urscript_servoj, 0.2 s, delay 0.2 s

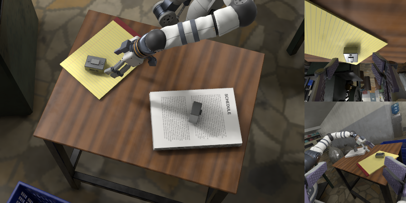R joints 151 66 46 107 16 -55 98, 404 -121 236, 1 100 -7, 93 -4 -38, 120. L joints 164 63 30 97 129 41 147, 520 315 95, 46 -41 -79, 67 75 0, 78. Torso joints 366. Camera 800 1034 1367, -23 -37 -90, -88 48 2
servoj([2.6353, 1.1457, 0.7977, 1.8712, 0.2757, -0.9583, 1.7181]) # right
rq_move(0) # right
servoj([2.8641, 1.1034, 0.5232, 1.6937, 2.2531, 0.7126, 2.5685]) # left
rq_move(90) # left
set_torso([0.366])

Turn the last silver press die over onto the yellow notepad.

servoj([2.6395, 1.1458, 0.7976, 1.8728, 0.2745, -0.9561, 1.7213]) # right
servoj([2.8558, 1.4363, 0.8393, 1.6172, 2.0524, 1.1881, 2.4826]) # left
